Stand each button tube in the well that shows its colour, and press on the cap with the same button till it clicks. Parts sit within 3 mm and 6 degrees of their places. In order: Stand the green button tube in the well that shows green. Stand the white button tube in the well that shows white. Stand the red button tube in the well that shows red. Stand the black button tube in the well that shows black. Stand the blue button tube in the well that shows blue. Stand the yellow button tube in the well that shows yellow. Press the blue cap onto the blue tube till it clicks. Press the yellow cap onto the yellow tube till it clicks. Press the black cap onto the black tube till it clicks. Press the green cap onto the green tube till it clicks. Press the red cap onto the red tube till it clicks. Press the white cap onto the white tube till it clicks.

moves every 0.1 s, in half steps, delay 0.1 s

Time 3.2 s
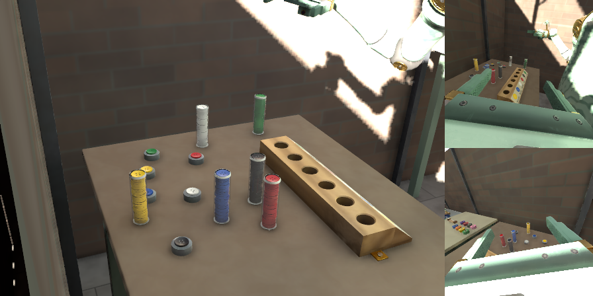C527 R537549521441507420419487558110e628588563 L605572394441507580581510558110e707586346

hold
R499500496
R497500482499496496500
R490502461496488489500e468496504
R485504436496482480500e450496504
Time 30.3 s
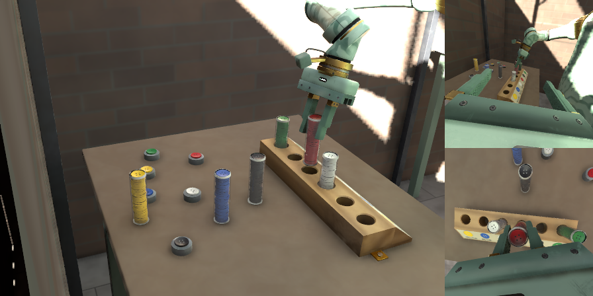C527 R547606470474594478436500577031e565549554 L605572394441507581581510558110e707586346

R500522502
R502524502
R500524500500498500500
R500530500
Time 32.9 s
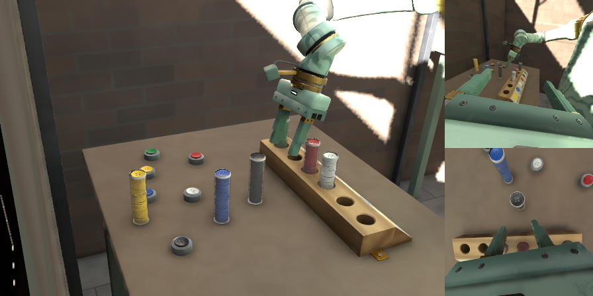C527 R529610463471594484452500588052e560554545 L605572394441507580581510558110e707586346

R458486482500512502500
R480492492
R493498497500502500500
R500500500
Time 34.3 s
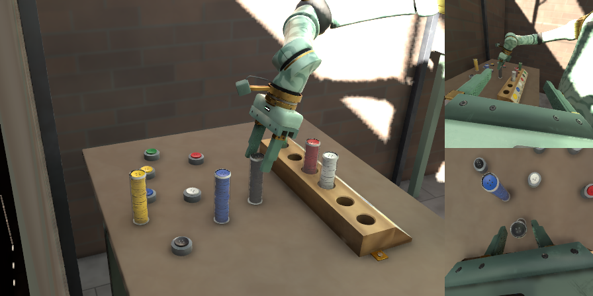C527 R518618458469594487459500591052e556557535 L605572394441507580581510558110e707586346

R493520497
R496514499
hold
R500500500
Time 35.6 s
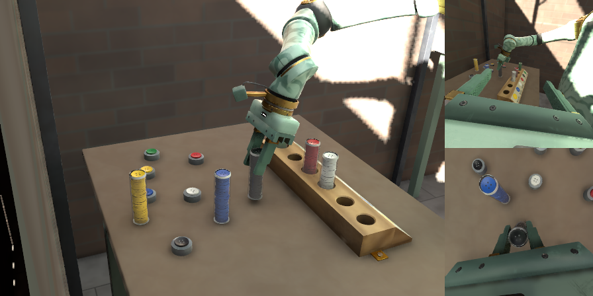C527 R516618458468594487459499591031e555558534 L605572394441506581581510558110e707586346

R539446543500504498500
R553462561
R561480572500504500500
R565492575
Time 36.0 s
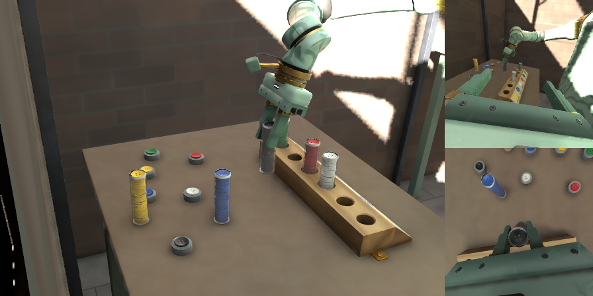C527 R524607466468594487461500592031e559552544 L605572394441506581581510558110e707586346

R562500569
R555502563502502498500
R542502547502504498500
R526500532
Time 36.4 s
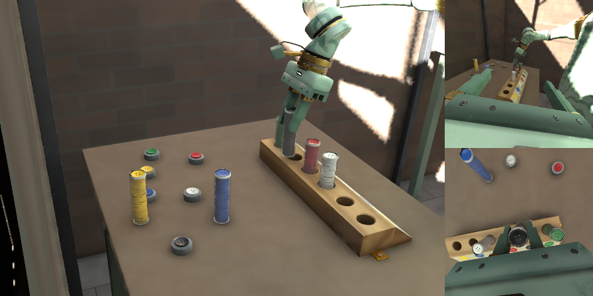C527 R537606481468594487463500593031e568547559 L605572394441506581581510558110e707586346

R513500516
hold
hold
hold
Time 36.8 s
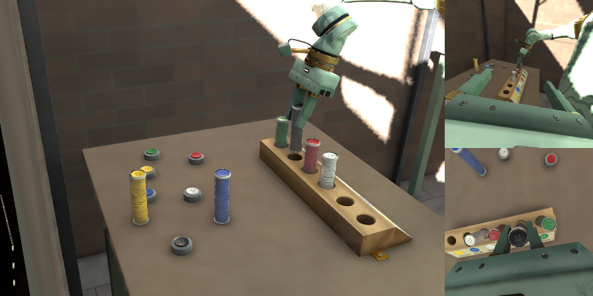C527 R540606486468594488464500593031e572545563 L605572394441506581581510558110e707586346

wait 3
R500510502
R500522502
R500526502
R500524500
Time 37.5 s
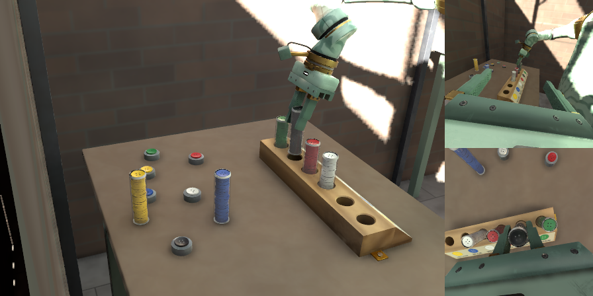C527 R540608486469594488464500593031e572546563 L605572394441507581581510558110e707586346

R502530500
R500536502
R500534502
R500528500
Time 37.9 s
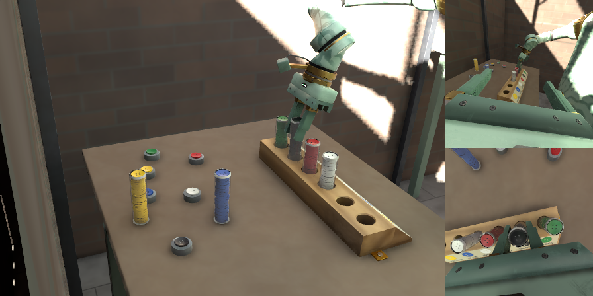C527 R540615486469594488464500593031e571548562 L605572394441507581581510558110e707586346

R500520500500500502500
R500512500
R500504500
hold
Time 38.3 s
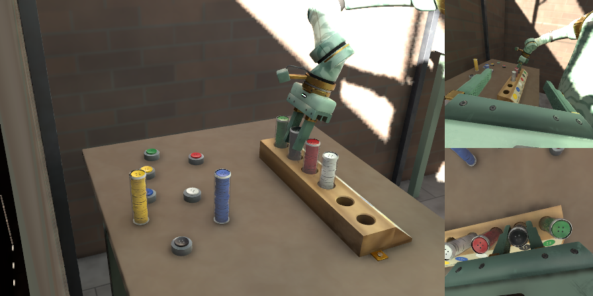C527 R540620486468594488464499593031e571550561 L605572394441507581581510558110e707586346

hold
R500500502500500500521
hold
hold
hold
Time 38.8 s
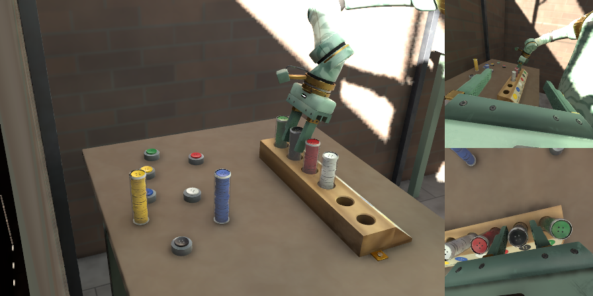C527 R540620486468594488464499593052e571550561 L605572394441506581581510558110e707586346

hold
hold
R500488498
R497470496
R487454484500498500500
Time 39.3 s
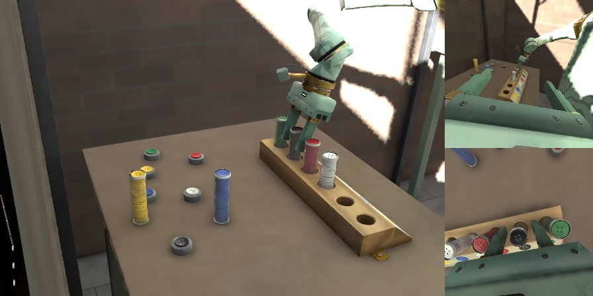C527 R540619486468594488464499593052e571550561 L605572394441507581581510558110e707586346

R471450465500496500500
R453458446498496502500e461504455
R440472432498496502500
R432484423500494502500
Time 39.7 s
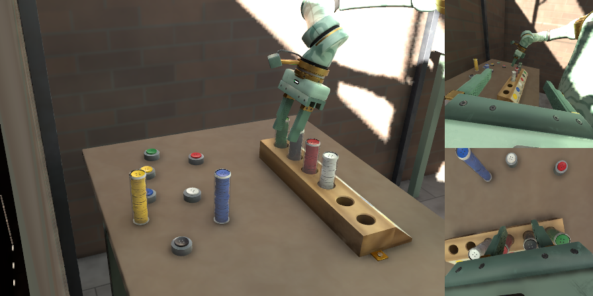C527 R532609477467594487461500592052e567549556 L605572394441506580581510558110e707586346

R432494422500494502500
R432498423498496502500
R432498422498496502500
R434498423498494502500
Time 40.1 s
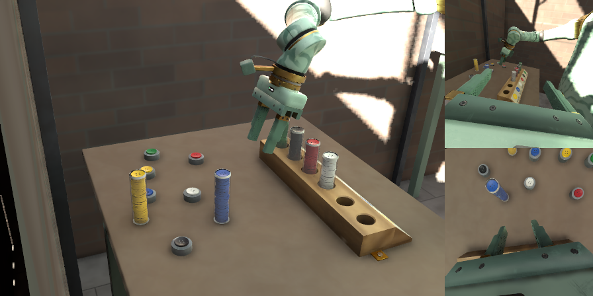C527 R517608460468594485458500591052e556553540 L605572394441507580581510558110e707586346

R437498429499494504500
R448498443
R464500460498498502500
R479500478
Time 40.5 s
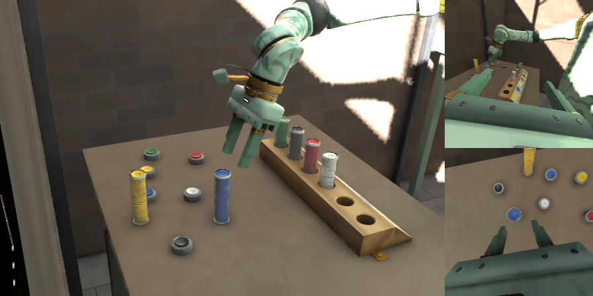C527 R505608445467593484455499589052e551555523 L605572394441507580581510558110e707586346

R492500491
hold
hold
hold
R500498500
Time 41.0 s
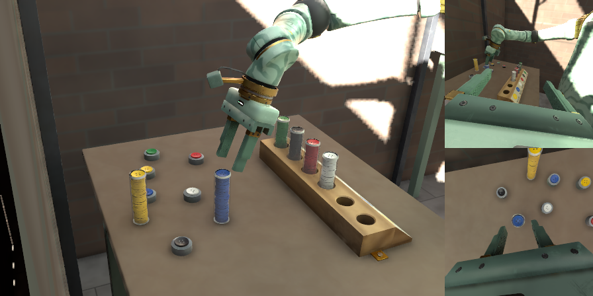C527 R503608443467593483454500589052e550555519 L605572394441507581581510558110e707586346

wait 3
R496514499
R489532496
R484544491
R484550489
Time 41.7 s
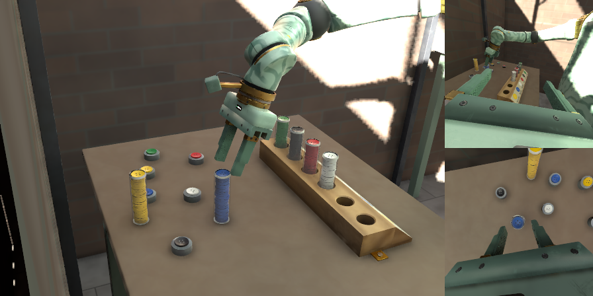C527 R502611443467593483454500589052e551557518 L605572394441506581581510558110e707586346

R486542492
R489530496
R493518495
R496512499
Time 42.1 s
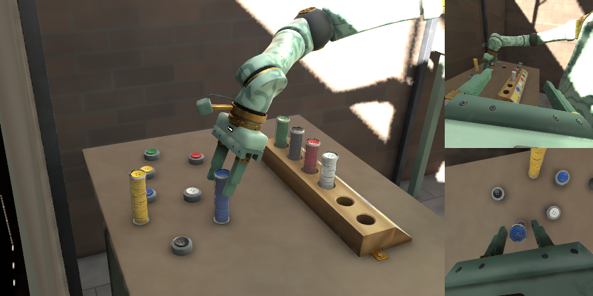C527 R499620441467593484454500589052e551561514 L605572394441507580581510558110e707586346

R498506498
R500502500
hold
R502498502500500500469
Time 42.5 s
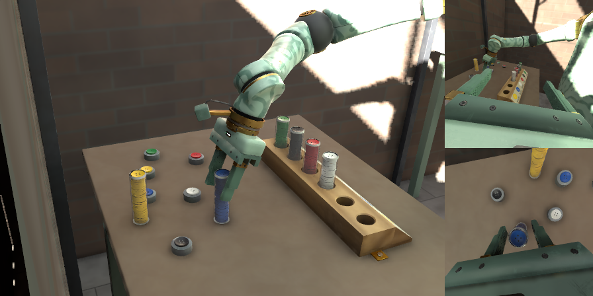C527 R498622441467593484454499589052e552562513 L605572394441507581581510558110e707586346

hold
hold
hold
R500496500
R500480500
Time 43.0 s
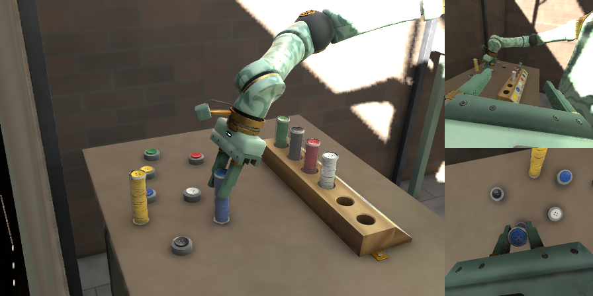C527 R498622441467593484454499589031e552562513 L605572394441506581581510558110e707586346

R504462499
R520454500500496500500
R543454500500492500500
R569464499500486500500
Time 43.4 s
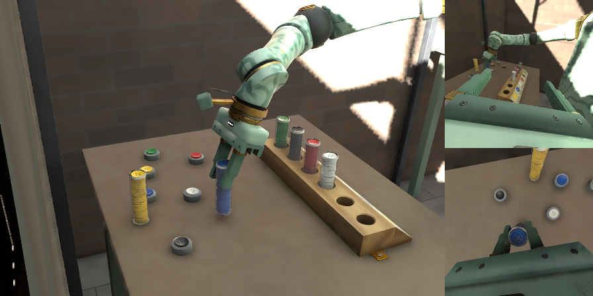C527 R500616441467593483453499588031e551559515 L605572394441506581581510558110e707586346

R589474499500480500500
R602478499500478500500
R602480501500478498500
R602480501500478498500
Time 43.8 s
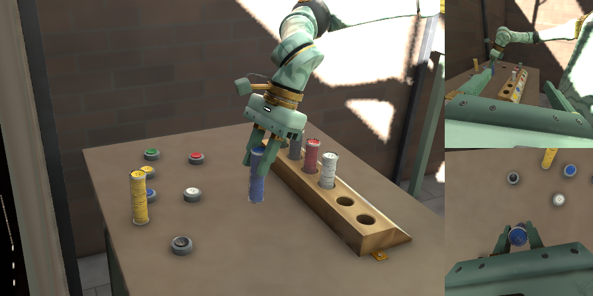C527 R518609440468592479442499581031e551556523 L605572394441506581581510558110e707586346

R602480499502478498500
R602480499502478500500
R604482498500478500500
R598488499500480498500
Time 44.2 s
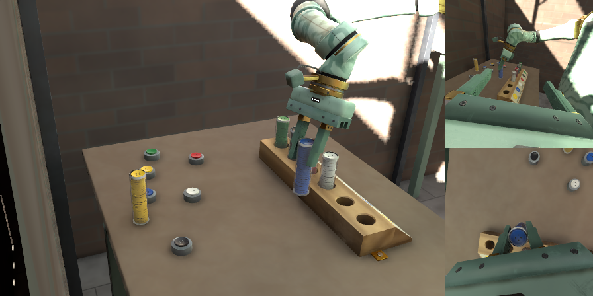C527 R540605440473593474430499571031e552555527 L605572394441506581581510558110e707586346

R587496499500482498500
R561510498500486498500
R535520499502492498500
R514516499
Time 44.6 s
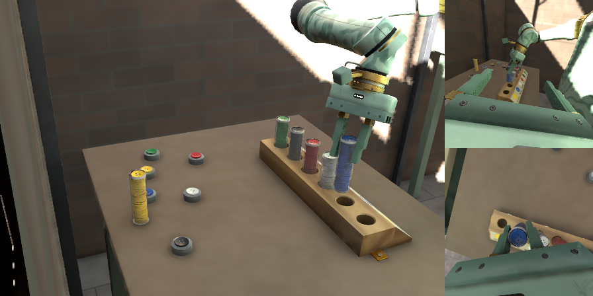C527 R557604440477593470421500561031e552556526 L605572394441506581581510558110e707586346

R504504499500498500500
hold
hold
hold
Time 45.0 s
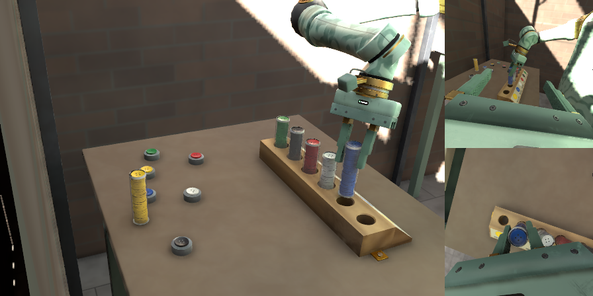C527 R559606439478593470420500560031e552557526 L605572394441507581581510558110e707586346

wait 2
R500510500
R500520500
R500524500
R500524502
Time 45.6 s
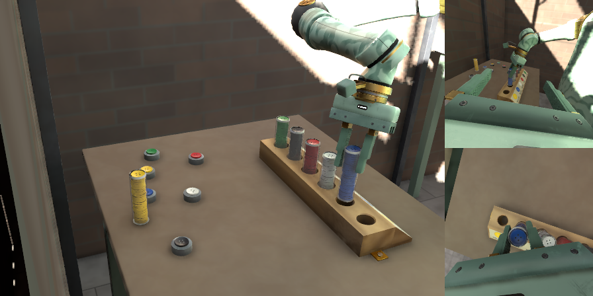C527 R559609439478593470420500560031e553558526 L605572394441507581581510558110e707586346

R502530502
R502536500
R500534500
R500528500
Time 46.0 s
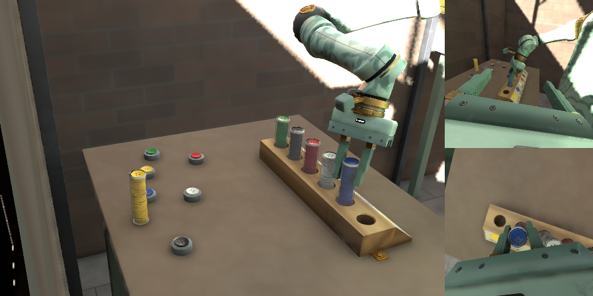C527 R559616439478593471420500560031e554562526 L605572394441507581581510558110e707586346

R500520500
R500512500
R500504500
hold
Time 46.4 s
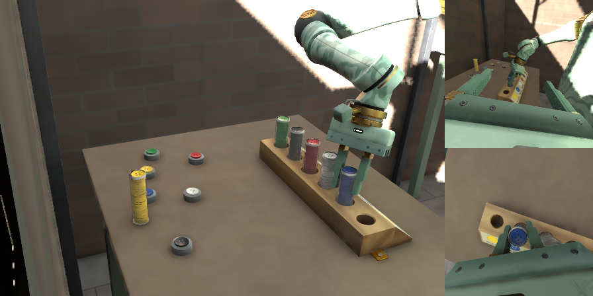C527 R559620440478593471420500560031e555564526 L605572394441507581581510558110e707586346

hold
R500500500500500500521
hold
hold
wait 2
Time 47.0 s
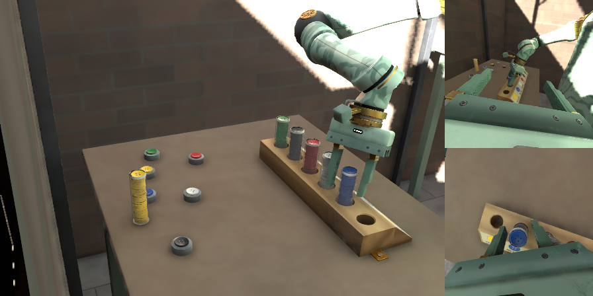C527 R559620439478593471420500560052e555564526 L605572394441506581581510558110e707586346

hold
R502486502
R502464502
R502438502
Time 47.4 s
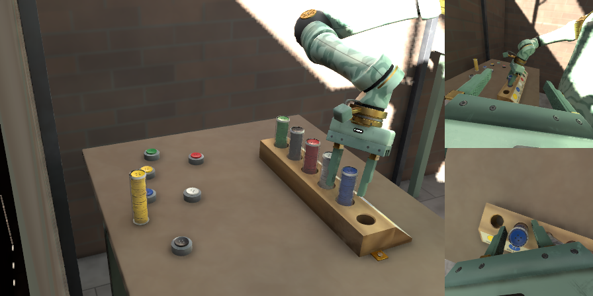C527 R559619440478593471420500560052e555564526 L605572394441506581581510558110e707586346

R505418503
R505420505
R505438505500500500500
R503464504
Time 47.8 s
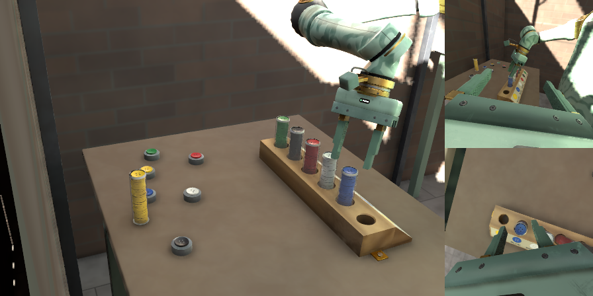C527 R560604440478593470420500560052e552556526 L605572394441506581581510558110e707586346

hold
R500496500
hold
hold
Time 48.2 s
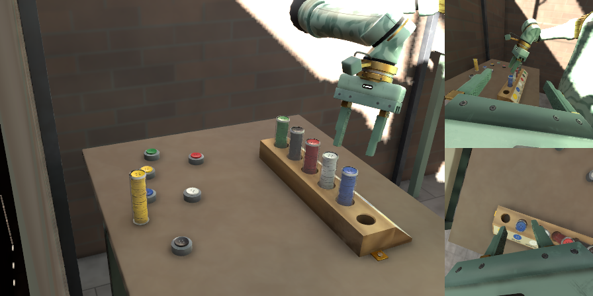C527 R560599441478593470420500560052e551554526 L605572394441506581581510558110e707586346

B500497501
B500489506
B501477512
B502466517
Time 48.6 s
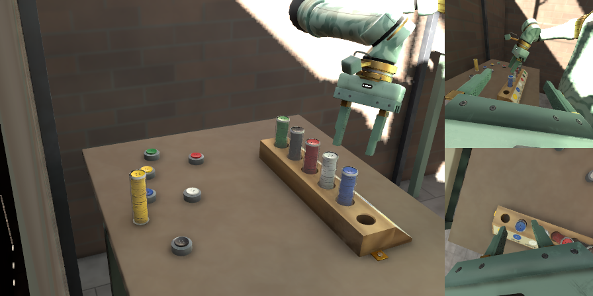C527 R560599441478593470420500559052e550553527 L605572395440506580580510559110e707586348

B502458522
B503452525
B503448527
B503448527
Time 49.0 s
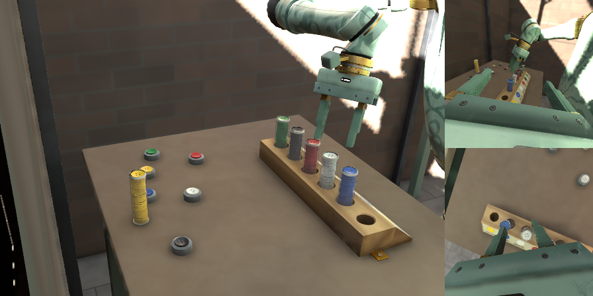C527 R552599450480593469416500554052e537553535 L599572407435506576576510564110e705586366

B503450526
B502457522
B501464518
B501475513
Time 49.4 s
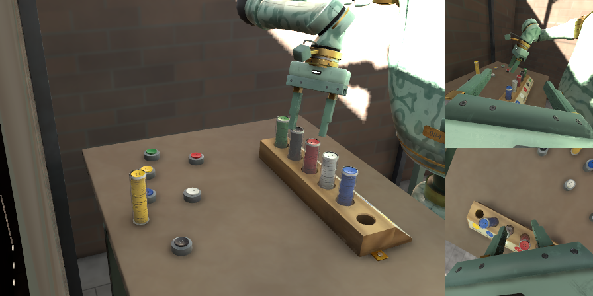C527 R541599460482593467412500547052e520553543 L592572421430507571571510570110e701586388

B501487507
hold
hold
hold
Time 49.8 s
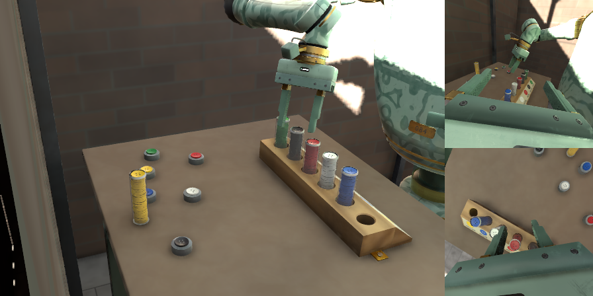C527 R537599462483593467411500545052e514554545 L589572425428507569569510571110e699586395

hold
hold
hold
hold
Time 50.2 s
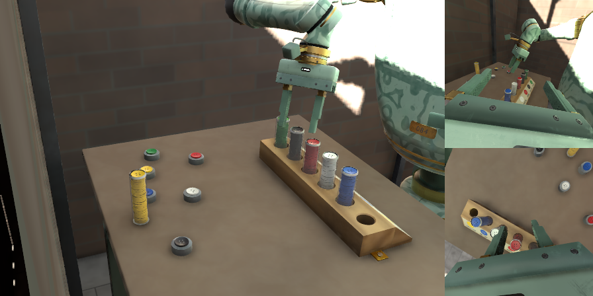C527 R538599462483593467411500545052e514553545 L589572424428507569569510571110e699586395

R480502496500502500500 L504500476
R456504489498506500500 L505500450
R432508481498508502500 L507500424
R412510478498512502500 L508498412
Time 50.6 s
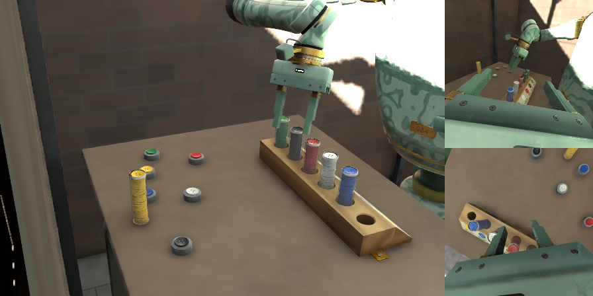C527 R533599461482593467412500547052e514554546 L590572419428507569569510571110e699585394

R402510474498512502500 L507498426
R400510474498512502500 L503498450
R398512474496514502500 L502500476
R398510474496514504500
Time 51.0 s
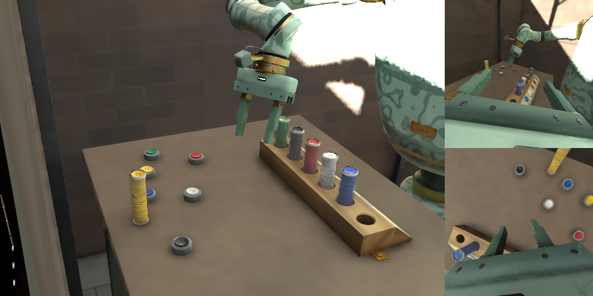C527 R513602456479592468416500554052e514554545 L592572403428506569570510571110e698582390

R398510474498512504500 L500500500
R398510474498512504500
R398510474496514504500
R400510474496514502500
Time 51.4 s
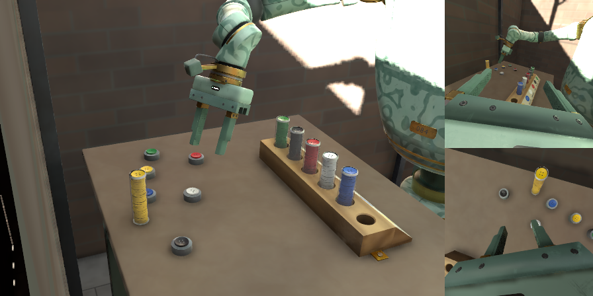C527 R490605450474591469422499562052e514555539 L592572402428506569569510571110e698582390

R404510474496512502500
R414508476498510504500
R434504483498508504500
R458502489
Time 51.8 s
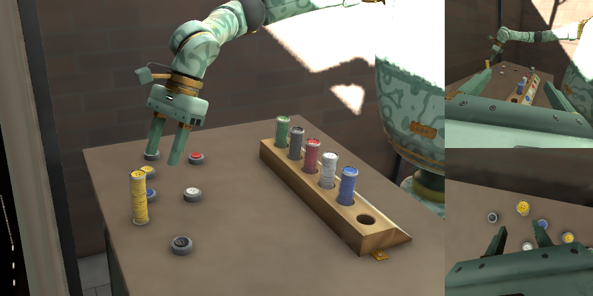C527 R469608445471591470428500569052e515556528 L591572402428506569569510571110e698582390

R480500494498502502500
R494498498
hold
hold
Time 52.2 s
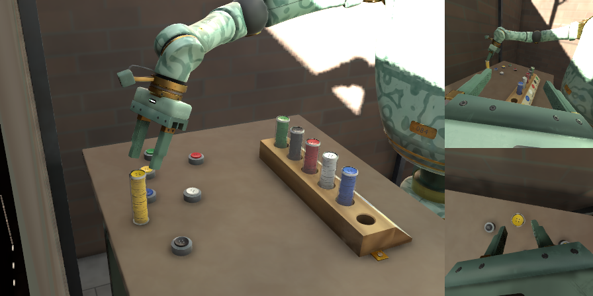C527 R463608443469590469429500571052e516555523 L592572402428506569569510571110e698582390

hold
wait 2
R496514496
R490528490
R486542482
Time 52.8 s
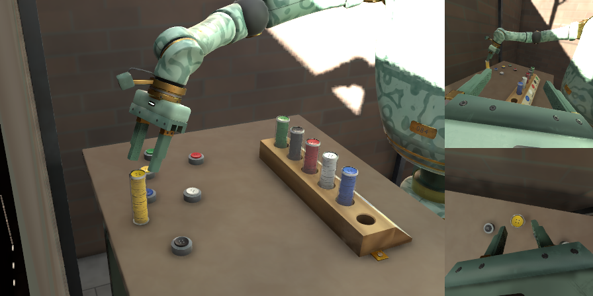C527 R463610443469590469429500571052e516556523 L592572402428506569569510571110e698582390

R484548482
R488540486
R492528490
R494520494
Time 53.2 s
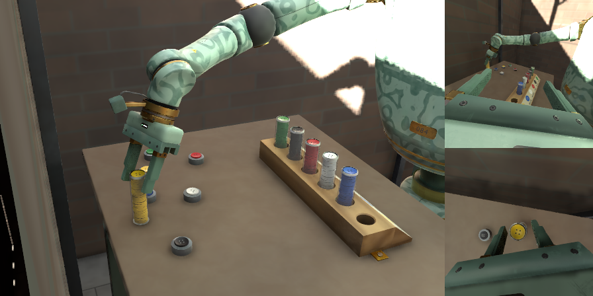C527 R460619439469590470429500571052e519559514 L591572402428506569569510571110e698582390

R496512496
R500506496
hold
hold
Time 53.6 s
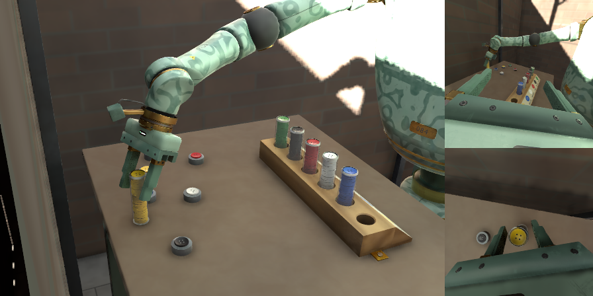C527 R459622438469590469429500571052e521560511 L592572402428506569569510571110e698582390

R500498502500500500469
hold
hold
hold
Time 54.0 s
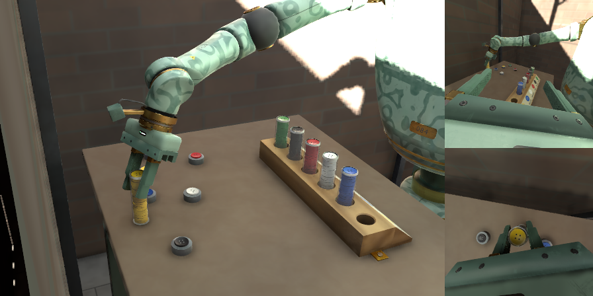C527 R459622438469590470429500571031e521560511 L592572402428506569569510571110e698582390

R500496500
R500478500
R504460500
R522456498500498500500
R544458495500494500500
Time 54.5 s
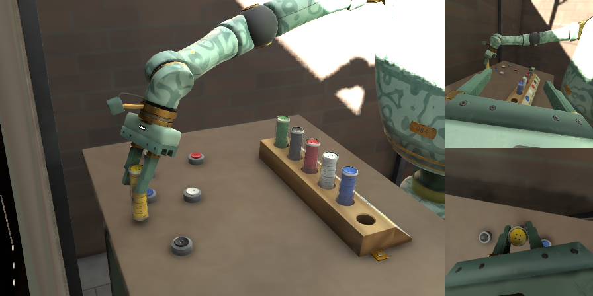C527 R459618438469590470429500571031e520558512 L591572402428506569569510571110e698582390

R570470493500486500500
R594482488500482500500
R606488486500480500500
R606488486500480498500
